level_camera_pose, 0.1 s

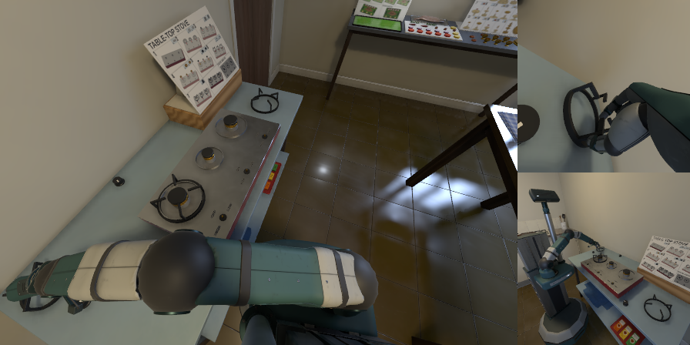R -593 607 32, -38 88 29, -89 -26 -37, 19, tips 15 23 124, 16 71 125, 7 44 71. Base. Camera 657, 0 84 54, 100 0 0
R352652258462588529411474463019t500500500i500500500m500500500 B500500500

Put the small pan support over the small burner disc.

R352646258462588528411473463004t501512498i501489498m500500498
